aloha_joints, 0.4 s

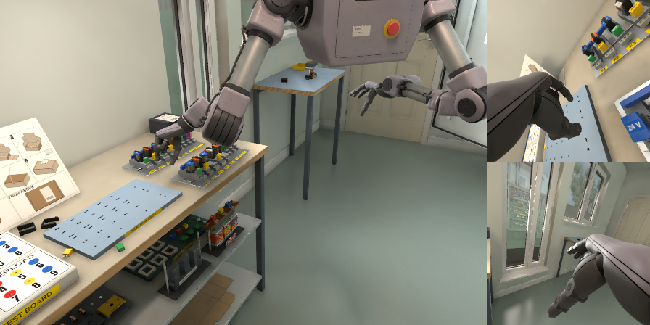R joints -46 12 139 17 -26 17, 315 -238 211, 45 39 -81, 89 -17 41, 96, tips 15 -12 123, 26 105 124, 5 106 125, -16 106 122, -40 102 103. L joints -28 31 107 -22 -82 68, 254 553 110, -29 33 -90, -55 -82 -12, 29, tips 15 -16 125, 23 -76 126, 5 -43 74, -11 -40 66, -27 -38 59. Torso joints 641. Base. Camera -943 579 655, 87 -23 -44, -27 -96 -3
[-0.482, 0.549, 1.859, -0.383, -1.434, 1.183, 0.30, 0.015, -0.016, 0.125, 0.023, -0.076, 0.126, 0.005, -0.043, 0.074, -0.011, -0.040, 0.066, -0.027, -0.038, 0.059, -0.799, 0.204, 2.420, 0.302, -0.451, 0.300, 1.00, 0.015, -0.012, 0.123, 0.026, 0.105, 0.124, 0.005, 0.106, 0.125, -0.016, 0.106, 0.122, -0.040, 0.102, 0.103, 0.641, 0.000, 0.000, 0.000]

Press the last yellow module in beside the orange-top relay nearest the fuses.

[-0.504, 0.581, 1.843, -0.360, -1.405, 1.226, 0.30, 0.015, -0.017, 0.124, 0.023, -0.076, 0.126, 0.005, -0.043, 0.075, -0.011, -0.040, 0.066, -0.027, -0.038, 0.059, -0.799, 0.199, 2.420, 0.301, -0.453, 0.296, 1.00, 0.015, -0.012, 0.123, 0.026, 0.105, 0.124, 0.005, 0.106, 0.125, -0.016, 0.106, 0.122, -0.040, 0.102, 0.103, 0.641, 0.000, 0.000, 0.000]
